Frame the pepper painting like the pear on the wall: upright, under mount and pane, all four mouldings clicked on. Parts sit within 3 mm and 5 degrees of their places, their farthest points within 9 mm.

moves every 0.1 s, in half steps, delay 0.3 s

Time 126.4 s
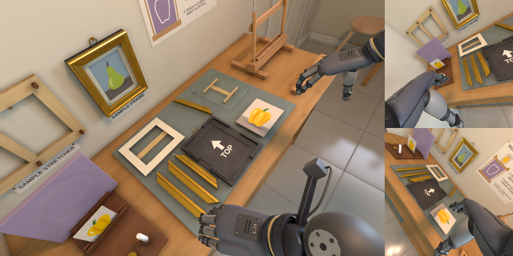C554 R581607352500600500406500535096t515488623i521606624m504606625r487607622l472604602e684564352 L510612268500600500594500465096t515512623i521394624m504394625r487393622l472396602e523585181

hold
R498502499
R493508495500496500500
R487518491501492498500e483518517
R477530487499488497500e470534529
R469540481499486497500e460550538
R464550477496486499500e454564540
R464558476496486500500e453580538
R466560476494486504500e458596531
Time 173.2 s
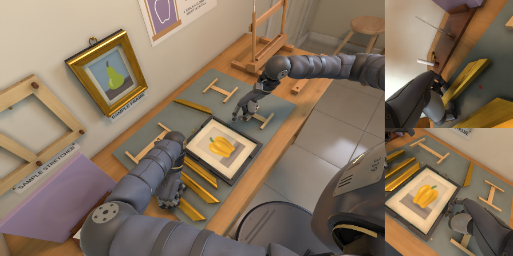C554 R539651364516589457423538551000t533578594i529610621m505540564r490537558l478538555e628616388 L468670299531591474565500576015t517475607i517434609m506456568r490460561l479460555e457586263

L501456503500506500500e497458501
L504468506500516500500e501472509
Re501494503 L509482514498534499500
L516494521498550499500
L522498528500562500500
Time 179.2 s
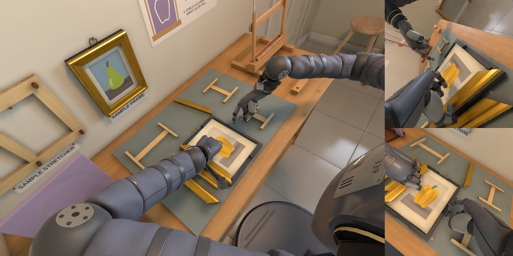C554 R539650364515589458422538551000t533578594i529610621m505540564r490537558l478538555e628616388 L496663337478595522433501426024t514481606i517425608m506456574r490459565l478460559e455567258

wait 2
Rt500498502i499500500 Lt505501501
Rt499484516i496499502m500500502r500501501 Lt505501502
Rt493453531i491498502m501501505r500501503l501500501 L499522502
Rt488426528i490496502m501502507l501500502 Lt506502502
Rt485429514i491496502m501501506r500502505
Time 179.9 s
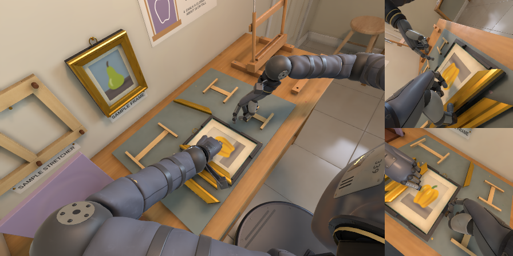C554 R539651364515589458422538551000t533575598i528610621m505540564r490537559l478538555e628616388 L496663337477595521433501426024t515480606i517425608m506456574r490460566l479461560e455567259

Rt488451499m500502505r500501504l500501504
Rm500502504l500501503
Rt497491497 Lt506502502
Rm500501501r500501501
Rr500501501
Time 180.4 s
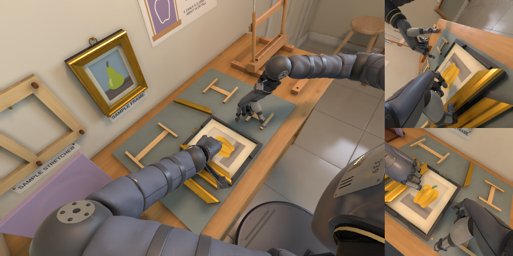C554 R539650364515589458422538551067t516491624i516605624m506543573r490539565l478538559e628616388 L496663337477595521433500426024t515481606i517425608m506456574r490460566l479461560e455567259

Rt499512501i499493501r500501501 L500520500
Rt500517500i499488501 L500516500
R497502501501498498500t500516495i500488500 L500500500
R494502500503496499500t500513488 L502472501
R481502493509486499500t501512484i500492489 L500442500t504502502
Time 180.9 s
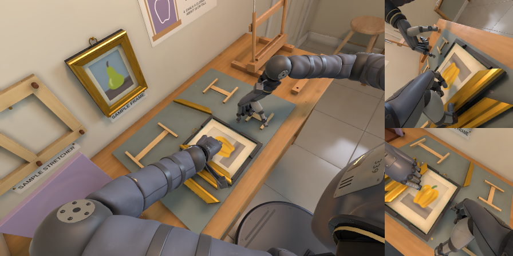C554 R539651364515589457422538551057t515498624i515597626m506544574r490540566l478539559e628616388 L496663337477595521433500426025t516481606i517425608m506456574r490460566l479461560e456566259

R467504481519470501500t501511488i501488482 L501420498t498500500
R451506471527458502500i501490484 L501424498t496499499
R440508466533448504500i500497493 L498442499500498500500t496498498
R434510466534444507500i500497498 L491464501499494497500t497499499
R435510464534442511500t500503499i500499500 L480484503495484496500
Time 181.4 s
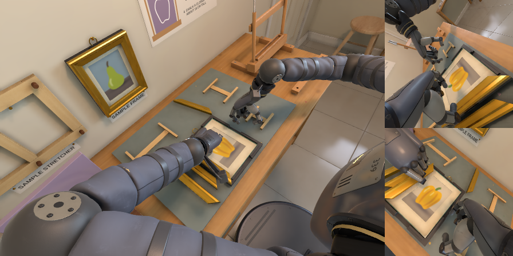C554 R532652361523594473413532538028t516518607i516578609m506544574r490540566l478539559e618617388 L497649337478595522433502426026t519482608i517425608m506456574r490460566l479461560e458551258

R437510463535442516500t500501500i500499499 L463496503493470491500
R439512464531442519500i500498499 L442502506489454485500e493506484
R440512466530442522500t500502500i501495499m500500498r500500499l501501499 L427504506488442480500e485524473
R439512468527442525500t500499500i500499500m500500499r499500500l501500500 L422504507490438477500e477546459
R445512470522444526500m500500501r500500501 L424504503492440477500e475562454
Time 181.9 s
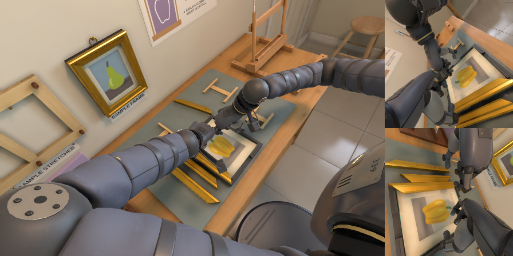C554 R515655353515598515401516495025t516520606i516576608m506544574r490540566l478539559e600617386 L489644337482598512451502413025t516481607i517425608m506456574r490460566l479461560e460546255

R452512473519452524500m500500501r500500501l500500501 L431504501495446481500e479560455
R467508481512464520500 L446502501498458484500e486548465
R483504489506480513500 L470502501499476491500e492534477
R493502497502490505500 L487500501501488498500e497520492
L496500500500496500500e499508497
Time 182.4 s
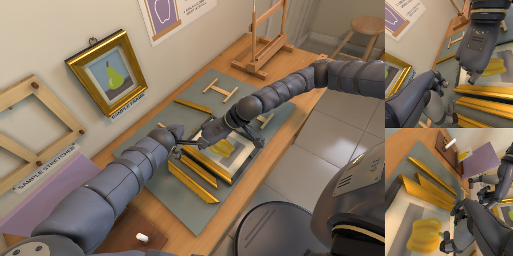C554 R500657347483592535412502452025t516519606i516575608m506544574r490540566l479539560e596617385 L471645338499600500500500400025t516481607i517425608m506456574r490460566l479461560e455559245

L500500500
hold
hold
B500500504
B500500515
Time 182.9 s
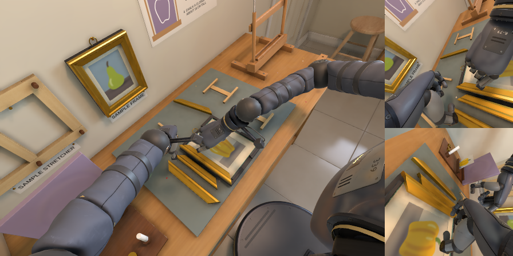C554 R498658346479591535414501448025t516519606i516575608m506544574r490540566l479539560e596617385 L469645338500600500506500400025t516481607i517425608m506456574r490460566l479461560e454561244

B500500533
R497500497 L497500497 B500500550
B500500561
L498500495 B500500564
R501500498 B500500562
B500500554
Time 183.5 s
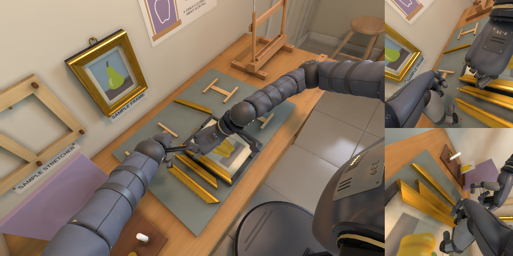C554 R490658336476592532421500439025t516519606i516575608m506544574r490540566l479539560e580617385 L462645324500600499516499401025t516481607i517425608m506456574r490460566l479461560e458561226

B500500541
R501500503 L501500503 B500500523
L500500504
R502500505 L502500507
hold
